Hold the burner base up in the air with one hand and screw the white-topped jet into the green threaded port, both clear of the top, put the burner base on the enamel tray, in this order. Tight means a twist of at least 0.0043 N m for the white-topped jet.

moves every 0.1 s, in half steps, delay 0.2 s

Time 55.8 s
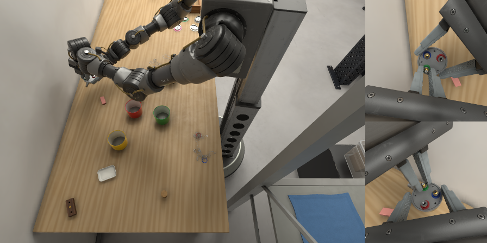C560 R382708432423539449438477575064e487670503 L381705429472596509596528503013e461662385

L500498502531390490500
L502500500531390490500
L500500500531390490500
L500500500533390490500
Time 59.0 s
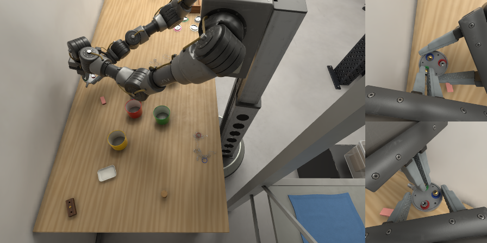C560 R382708432423539449438477575064e487670503 L381705430471595509592530476007e461662384

L500500496467612510500e475478486
L500500496467612510500
L500500498467612510500
L500500498465612510500
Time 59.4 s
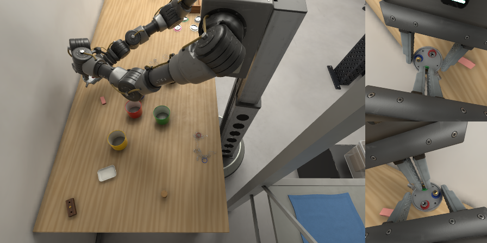C560 R382708432423539449438477575064e487670503 L381705430471595509546522414007e456658381

L500500498465612510500
L500500498465612510500
L500498498467614510500e471462488
L500498498467614510500
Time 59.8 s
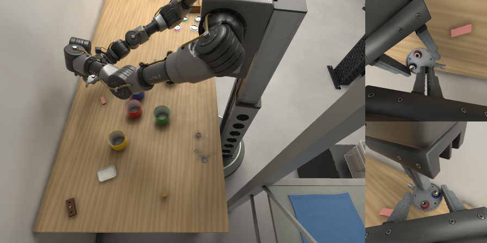C560 R382708432423539449438477575064e487670503 L381705430471595509471500404007e449649378

L500500498467612510500
L500500498465610510500
L500500498467610510500
L500498498469604510500
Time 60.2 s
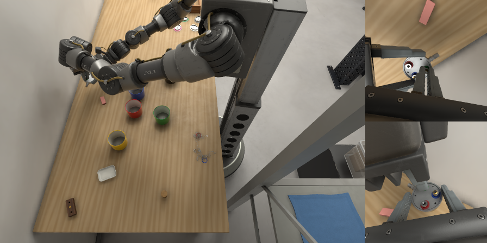C560 R382708432423539449438477575064e487670503 L381705430471595509410476463007e444642376

L500498498480568507500
L500500498490530503500
hold
hold
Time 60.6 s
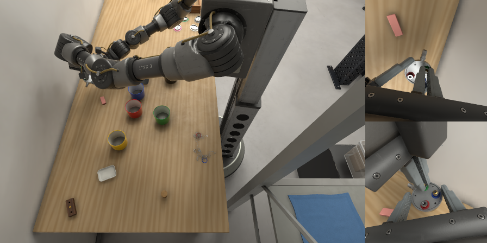C560 R382708432423539449438477575064e487670503 L381705429471595509404471504007e441638375

hold
L500500500500498500507
hold
hold
hold
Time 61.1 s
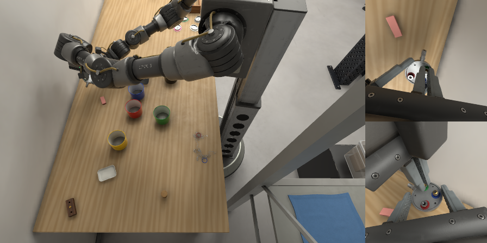C560 R382708432423539449438477575064e487670503 L381705429472595509404471504008e441637376

L500498500508478499500e506514500
L500498500520436495500
L502500500530404492500
L500500500531392490500
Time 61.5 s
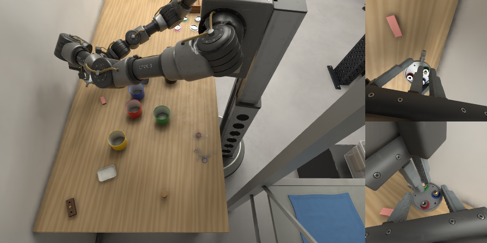C560 R382708433423539449438477575064e487670503 L381705429471595509404472493014e442640375

L502500500533390490500e523538509
L500500500533390490500
L502500500533390490500
L500500500531388490500
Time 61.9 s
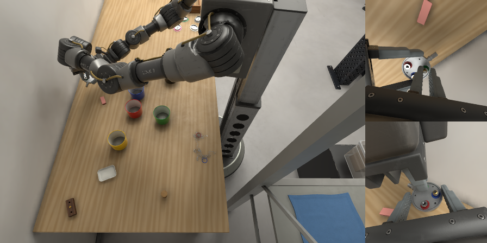C560 R382708432423539449438477575064e487670503 L381705429471595509434488426014e446646377

L500500500531390490500e533542516
L500500502533390490500
L502500500533388490500
L502500500531390490500
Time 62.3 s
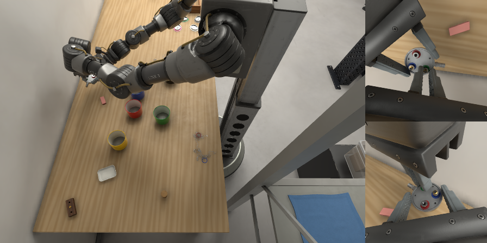C560 R382708432423539449438477575064e487670503 L381705429472595509505511401014e452654380

L500500498532390492500
L500500500532390492500
L500500500531390490500
L500500500533390490500
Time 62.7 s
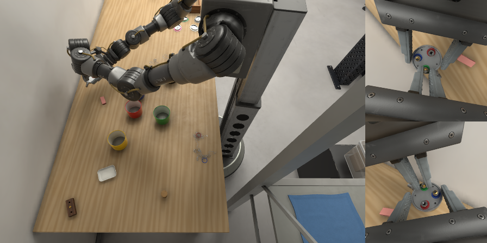C560 R382708432423539449438477575064e487670503 L381705429471595509579529445014e459660383

L500498502534390492500
L502500500531390490500
L500498500531390490500
L500500500531390490500
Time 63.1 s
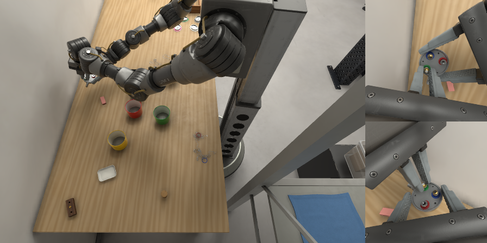C560 R382708432423539449438477575064e487670503 L381705429471595509595527512014e463663385

L500500500531390490500
L500500500531390490500
L500500500533390490500
L502500500534390492500
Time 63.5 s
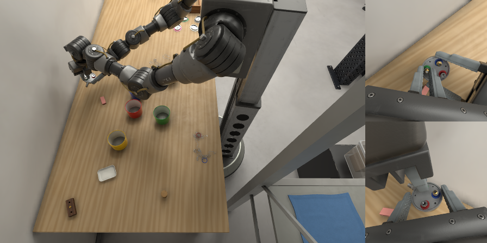C560 R382708432423539449438477575064e487670503 L381705429472595509559510580014e465664389

L502500500531390490500
L500500500531390490500
L500498502526414492500
L500500500512454495500
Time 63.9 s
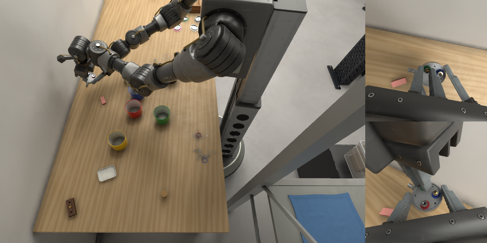C560 R382708432423539449438477575064e487670503 L381705429471595509487486598014e465662393

hold
L500498498500498500500
L500498500500500502497
L500500500
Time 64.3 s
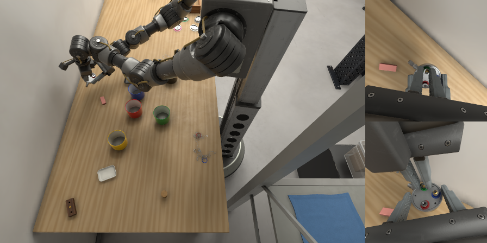C560 R382708432423539449438477575064e487670503 L381705429472595509458479588014e465661395

L500500500500502500500
L502500500500502500497
hold
hold
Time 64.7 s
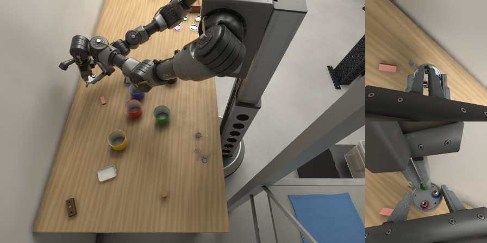C560 R383708432424539449438477575064e487670503 L381705429471595509458479588007e465661395

L500500500492522501500
L500500500480564505500
L500500498470596508500
L502500498467610510500
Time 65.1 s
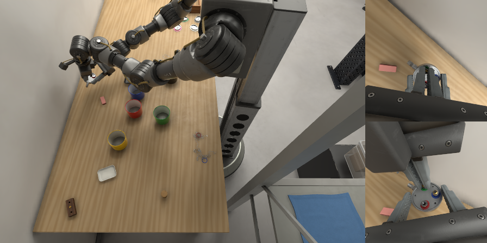C560 R383708432424539449438477575064e487670504 L381705430471595509468482593007e465662394

L502500498467612510500
L502500498467612510500
L502500498467612510500
L502500498467612510500
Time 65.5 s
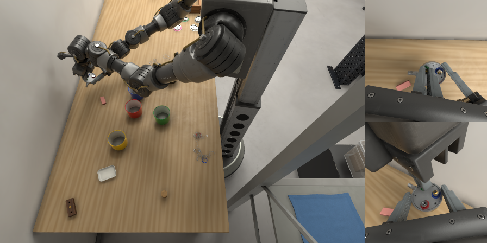C560 R383708432424539449438477575064e487670503 L381705430471595509548506587007e465664389

L500500498465614510500
L500500496465612510500
L500500496467612510500
L500500498467612510500
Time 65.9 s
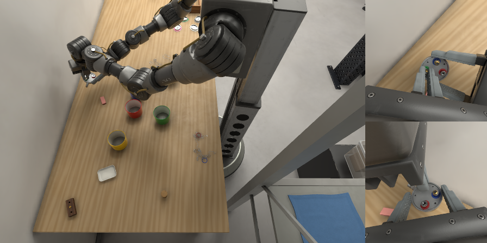C560 R382708432424539449438477575064e487670503 L381705430471595509591524535007e463663385

L500500498467612510500e483488487
L500500496465612512500
L500500496465612512500
L500498498467612510500
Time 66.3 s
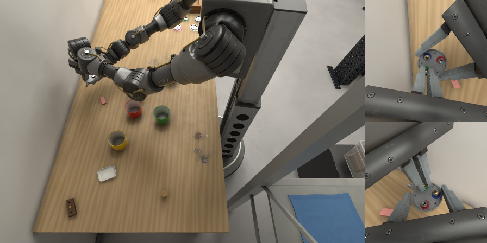C560 R382708432423539449438477575064e487670503 L381705430471595509585530457007e459661383

L500500498465612510500
L500500498465612510500
L500500498465614510500
L500498496467612510500
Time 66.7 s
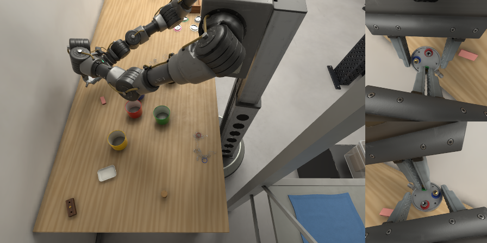C560 R382708432423539449438477575064e487670503 L381705430471595509528517406007e453655380

L500498496467612510500e471462486
L500500496467612510500
L500500498465614510500
L500500498465612510500
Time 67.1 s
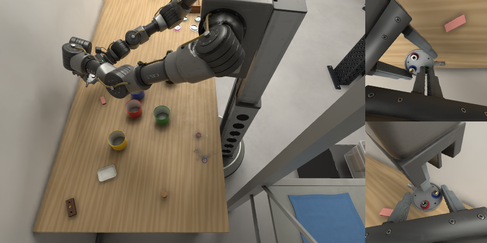C560 R382708432423539449438477575064e487670503 L381705430471595509453494412007e447647377

L500498498467612510500
L500498498467612510500e484472495
L500498498472588508500
L500500498484548505500
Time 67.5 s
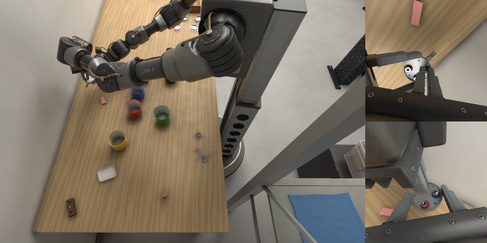C560 R382708432423539449438477575064e487670503 L381705430471595509405473482007e442639375

hold
hold
hold
L500500498500498500507
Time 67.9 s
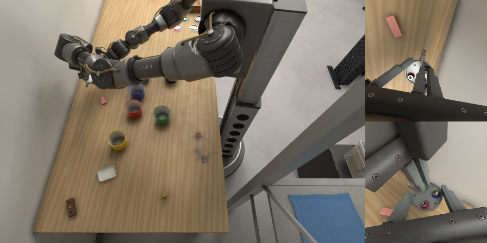C560 R382708432423539449438477575064e487670503 L381705429471595509404471505007e441638375

hold
L500500498500500500500
hold
L502498502
L502498502498500500500
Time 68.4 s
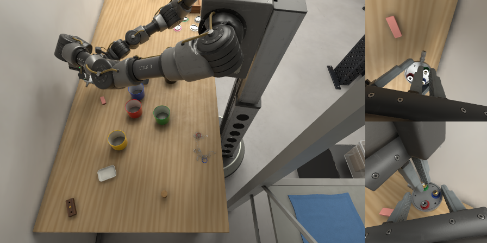C560 R382708432423539449438477575064e487670504 L381705429471595509404471505014e441638375

L502498502504476498500
L500498502518436495500
L500500502528404492500
L500500500532390492500
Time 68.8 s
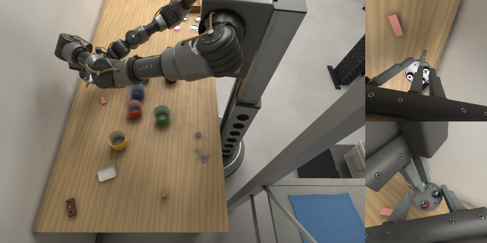C560 R382708432423539449438477575064e487670504 L381705430471595508405473485014e442639376

L500500500534388492500e522536507
L500500500534390492500
L502500500534390492500
L502500498532390492500
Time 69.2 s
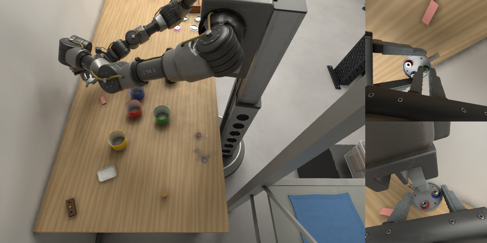C560 R382708432423539449438477575064e487670503 L381705430472596508442490419014e446645378

L500500500532390492500e531542514
L500500500534390492500
L500502500534388492500
L500500500532390492500
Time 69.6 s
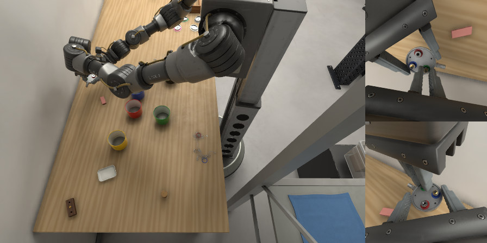C560 R382708432423539449438477575064e487670503 L381705429472596508515513402014e452653380

L500500500532390492500
L502500500532390492500
L502500500534388492500
L500498500532388492500
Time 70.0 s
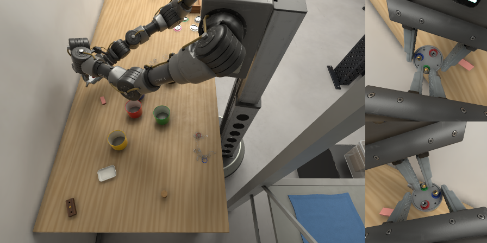C560 R382708432423539449438477575064e487670504 L381705429472596508579528445014e458659383

L500500500532390492500
L500498502532390492500
L502502500532392492500
L500498500532392492500
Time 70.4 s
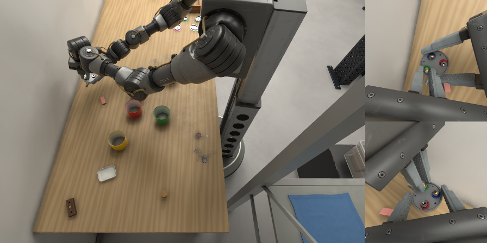C560 R382708432423539449438477575064e487670503 L381705429472596508594526523014e462663385

L500500500532390492500
L500500500532388492500
L500500500532388492500
L500500500534388492500
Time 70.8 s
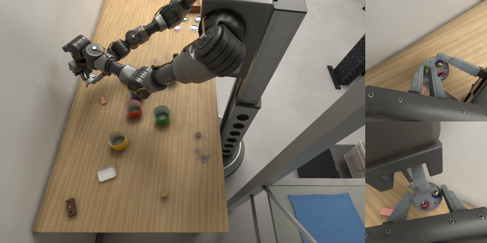C560 R382708432423539449438477575064e487670503 L381705429472596508552508585014e464663388

L500500500532390492500
L500500500532390492500
L500498500526414494500
L502498500514454497500
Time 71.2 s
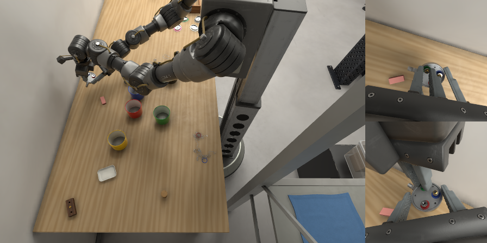C560 R382708432423539449438477575064e487670503 L381705429472596508477485596014e465662393

hold
hold
L500500500498502500497
hold
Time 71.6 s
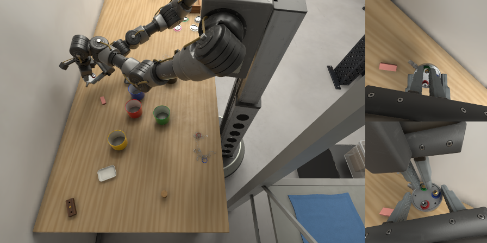C560 R382708432423539449438477575064e487670503 L381705430471595508457480588014e465661394

L500500500500500500500
L500500500500500500497
hold
L500500498500500500497
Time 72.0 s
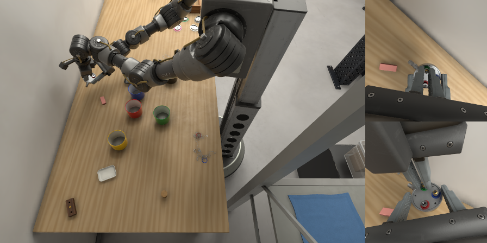C560 R383708432423539449438477575064e487670503 L381705430471596508458480588007e465661395

L500500498494522502500
L500500500482564505500
L500500500470596508507
L502500498466610508500
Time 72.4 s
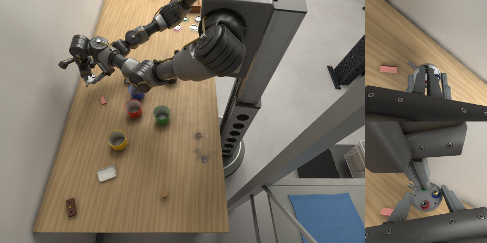C560 R382708432424539449438477575064e487670503 L381705430471595508475485596006e465662393

L502500498466612508500
L502500498466612508500
L502500498466612508500
L500500498467612510507
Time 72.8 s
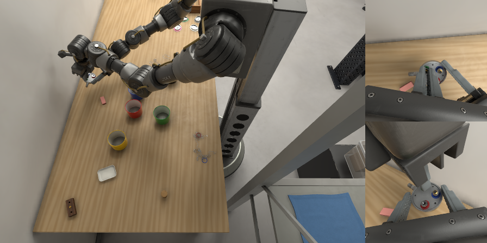C560 R382708432424539449438477575064e487670503 L381705430472596508548507587006e464663389

L500500498467612510500
L500500498466612508500
L500500498464614508500
L500500498465614510500
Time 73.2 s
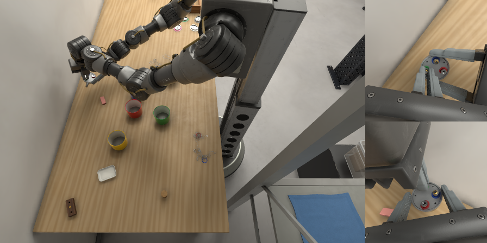C560 R382708432424539449438477575064e487670503 L381705430472596508593525526006e462663385

L500500498467612510500e483488487
L500500498466612508500
L500500498466612508500
L500500498467612510500
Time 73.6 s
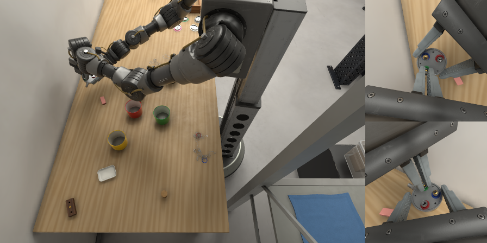C560 R382708432423539449438477575064e487670503 L381705430472596508581528448006e458660383

L500500498467612510500
L500500498467612510500
L500498498466612508500
L500498498464612508500e469460488
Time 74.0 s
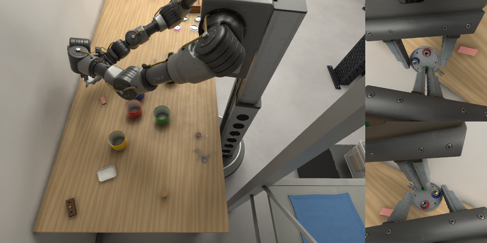C560 R382708432423539449438477575064e487670503 L381705430471595508519514403006e452653380

L500498498465614510500
L500500498467614510500
L500500498466612508500
L500500498466610508500
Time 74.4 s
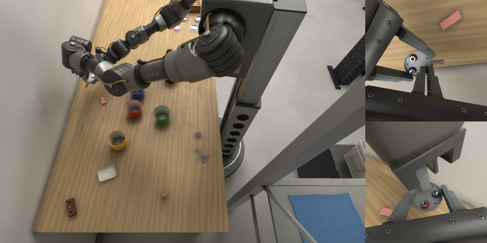C560 R382708432423539449438477575064e487670503 L381705430471595508445490417006e446646377

L500498498466612508500
L500498498467612510500e486474495
L500500498474588508500
L500500498486546505500
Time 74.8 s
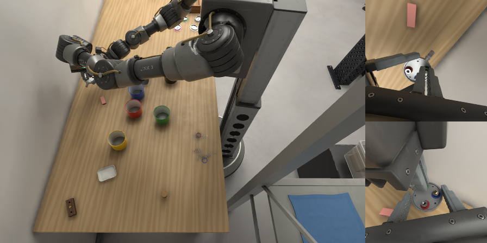C560 R382708432423539449438477575064e487670503 L381705430472596508405473483006e442638377

L500500498496514500500
L500500500498502500500
hold
L500500500500500500510
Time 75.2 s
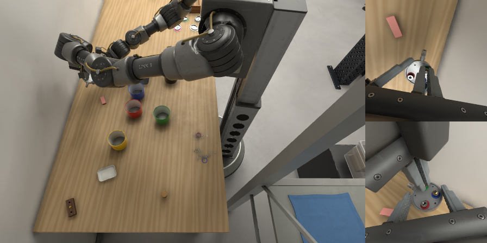C560 R382708432423539449438477575064e487670503 L381705429472596508404471505006e441637377

L500498498500500500507
hold
L500500500
hold
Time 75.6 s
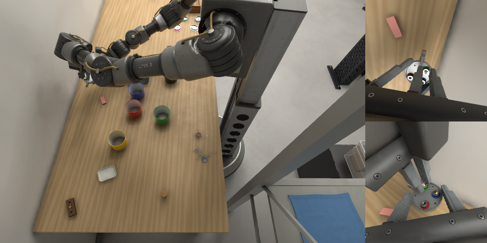C560 R382708432423539449438477575064e487670503 L381705429472596507404471505014e441637377

hold
L502500500502494500500
L502500500512462497500
L500500498522428495500
L500500500528410492500
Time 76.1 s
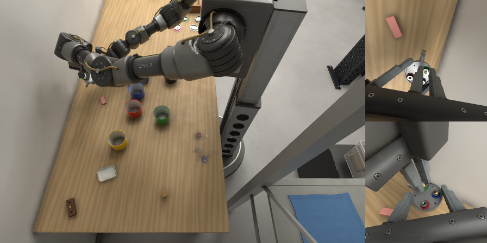C560 R382708432423539449438477575064e487670503 L381705429472596508404472495013e441638376

L500500500528404492500
L500500500528404492500e518534505
L500500500528404492500
L502500500528404492500
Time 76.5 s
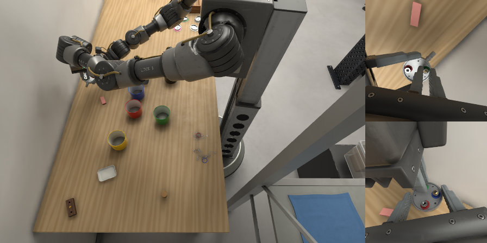C560 R382708432423539449438477575064e487670503 L381705429472596508422482440014e444643377

L500498500528404494500
L502502500528404494500
L500500500528404492500e531538510
L500500500528404492500
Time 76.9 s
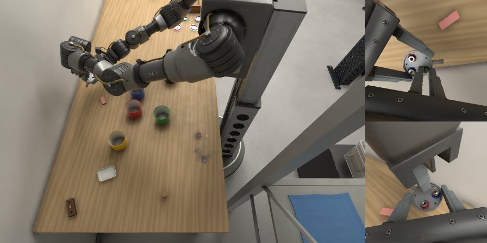C560 R382708432423539449438477575064e487670504 L381705429472596508476501403013e448649378

L500500500526412492500
L502500500518442497500
L502500500506474500500
L500500500
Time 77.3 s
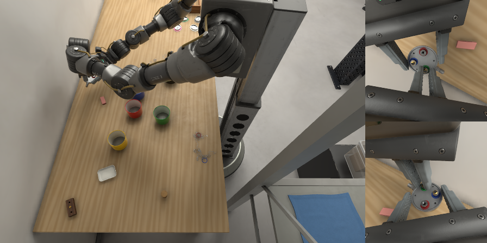C560 R382708432423539449438477575064e487670503 L381705429472596508540519411013e454655381

L500500500500500500497
L500500500500502500500
hold
L500500500500502500497
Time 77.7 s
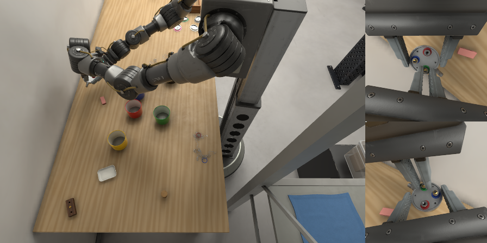C560 R382708432423539449438477575064e487670503 L381706429472596508543520412011e454656381

L500500500500500500500
L500500498500500500497
hold
hold
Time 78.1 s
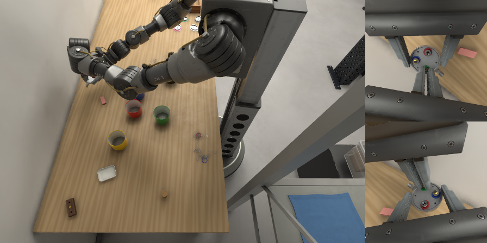C560 R383708432424539449438477575064e487670503 L381705429472596508542520412007e454655381

L502500500498506500507
L502500500488538503500
L502500500476574507500
L500500498470596508500
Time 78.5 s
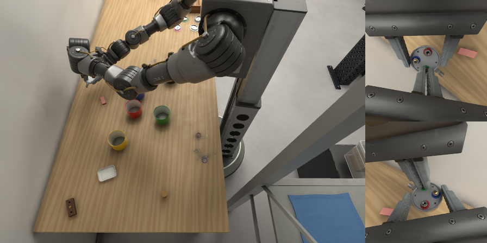C560 R383708432424539449438477575064e487670503 L381705429472596508539519410006e453655380

L500500498470602508500
L500500498470602508500
L502500498468602508500e477468491
L502500498468602508500
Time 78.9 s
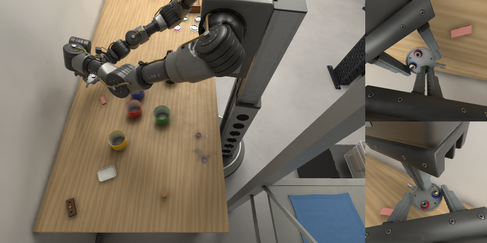C560 R382708432424539449438477575064e487670503 L381705430471595508476501403006e447647378

L502500498470596508500
L500500498480564503507
L500500498490528501500
L500500498498508500507
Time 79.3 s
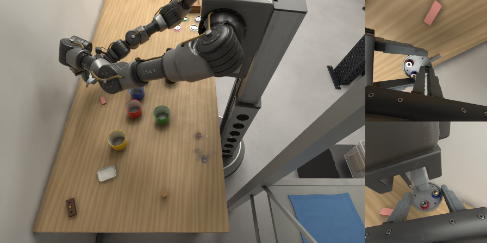C560 R382708432423539449438477575064e487670503 L381706430471595508423482439007e444642377

hold
hold
hold
hold
